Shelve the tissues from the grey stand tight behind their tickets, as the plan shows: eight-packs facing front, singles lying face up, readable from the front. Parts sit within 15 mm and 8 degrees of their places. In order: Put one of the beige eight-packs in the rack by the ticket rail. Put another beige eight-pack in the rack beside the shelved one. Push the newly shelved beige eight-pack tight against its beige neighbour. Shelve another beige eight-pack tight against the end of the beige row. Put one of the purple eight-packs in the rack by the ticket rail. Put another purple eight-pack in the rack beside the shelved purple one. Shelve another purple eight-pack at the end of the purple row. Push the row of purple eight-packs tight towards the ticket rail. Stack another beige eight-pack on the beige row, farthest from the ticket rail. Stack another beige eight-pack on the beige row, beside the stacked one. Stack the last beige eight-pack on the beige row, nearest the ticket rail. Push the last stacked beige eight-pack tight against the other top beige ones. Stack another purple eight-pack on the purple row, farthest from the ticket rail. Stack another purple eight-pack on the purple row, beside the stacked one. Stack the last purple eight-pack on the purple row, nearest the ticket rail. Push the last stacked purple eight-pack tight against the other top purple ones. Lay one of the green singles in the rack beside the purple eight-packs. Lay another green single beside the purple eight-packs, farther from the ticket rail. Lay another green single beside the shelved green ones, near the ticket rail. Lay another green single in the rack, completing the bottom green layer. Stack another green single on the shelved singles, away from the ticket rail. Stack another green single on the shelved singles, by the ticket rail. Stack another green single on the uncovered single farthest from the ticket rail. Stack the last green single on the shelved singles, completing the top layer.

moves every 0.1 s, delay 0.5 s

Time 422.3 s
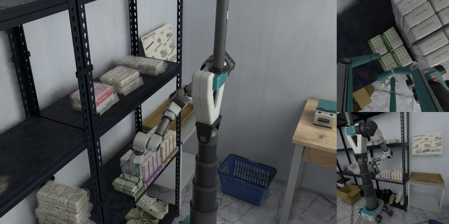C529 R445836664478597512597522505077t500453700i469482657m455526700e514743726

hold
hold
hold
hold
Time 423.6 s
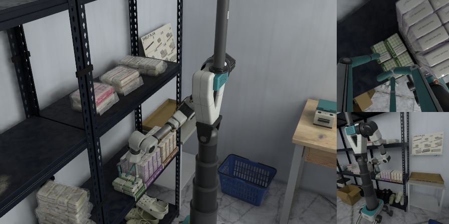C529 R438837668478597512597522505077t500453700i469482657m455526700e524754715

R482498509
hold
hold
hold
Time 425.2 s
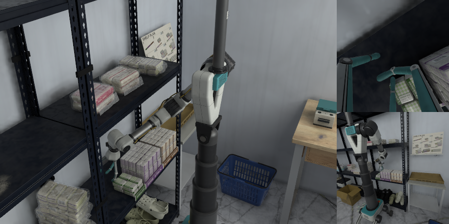C529 R409844682477596513597523505077t500453700i469482657m455526700e506743706

R499488499
hold
hold
hold
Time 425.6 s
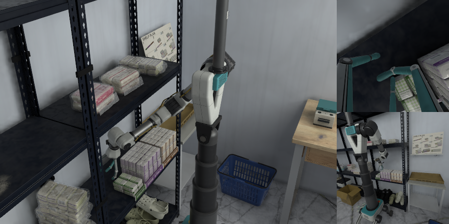C529 R409839682477596512597523505077t500453700i469482657m455526700e507743709

hold
R518493500498500496500e510505510
R536487501496500492500
R557479502492500486500
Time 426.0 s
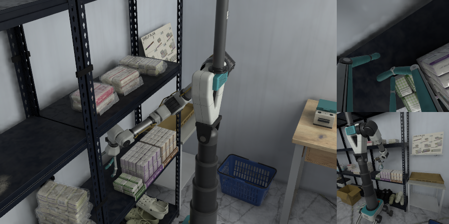C529 R409835682477596512597523505077t500453700i469482657m455526700e506743711

R569474503491500483500
R578471502491500483500
R583470501493500486500
R586469501
R588470501
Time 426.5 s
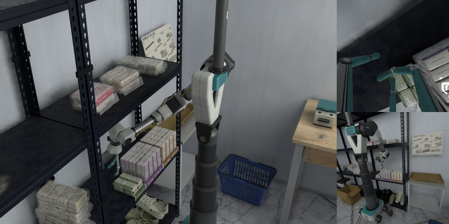C529 R415833682481598510598518504077t500453700i469482657m455526700e509744713

R588470500e559510533
R588470500e559508529
R587470499e559505526
R585471500e557501525
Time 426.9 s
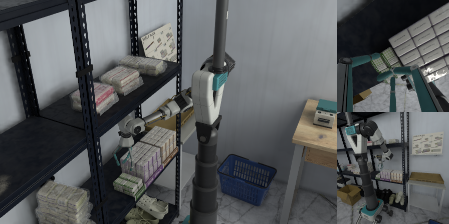C529 R436826682495600501600505503077t500453700i469482657m455526700e520747726

R575474499e550498521
R562479499e541497516
R540486499
hold
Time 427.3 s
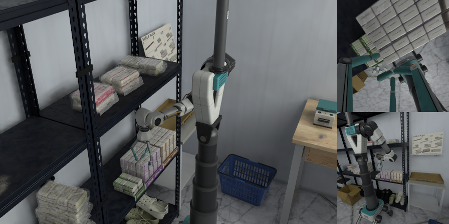C529 R467816682498600500600502503077t500453700i469482657m455526700e538750737

hold
R503498499
hold
hold
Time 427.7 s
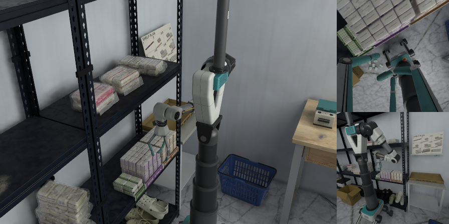C529 R489808682499600500600501503077t500453700i469482657m455526700e555750743

Rt500504500i532518530m508496500
Rt500499500i560535540m503498500
Rt500492500i561535533m496502500
Rt500486500i548527512m488507500
Rt500484500i532518502m486508500
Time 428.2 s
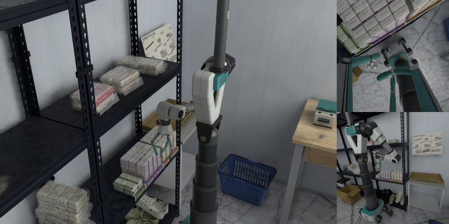C529 R493807682500600500600500503077t500453700i469482657m455526700e558750744

Rt500484500i524514500m485508500
Rt500484500i519511500m486508500
Rt500484500i516509500m485508500
Rt500485500i514508500m486509500
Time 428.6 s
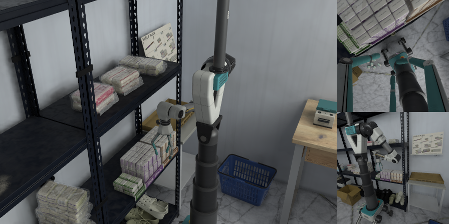C529 R493807682500600500600500503071t500451700i524514697m458524700e558750744

Rt500485500i514508500m486509500
Rt500486500i512507500m488507500
hold
Rm498501500
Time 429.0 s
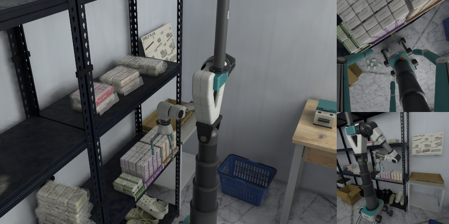C529 R493807682500600500600500503129t500429700i562536700m438535700e558750744

hold
hold
hold
hold
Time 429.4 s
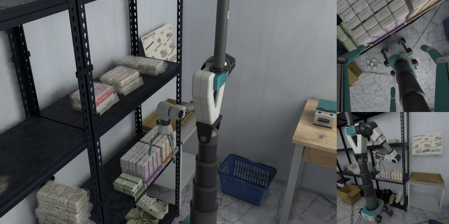C529 R493807682500600500600500503169t500410700i579546700m421546700e558750744

hold
hold
hold
hold
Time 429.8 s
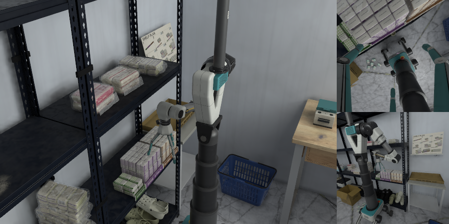C529 R493807682500600500600500503175t500403700i584548700m417548700e558750744

hold
hold
hold
hold
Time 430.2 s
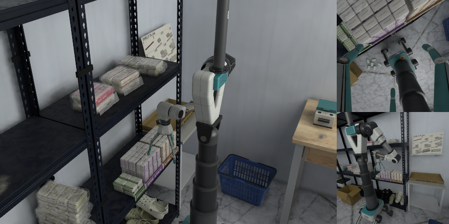C529 R493807682500600500600500503175t500403700i584548700m417548700e558750744

done
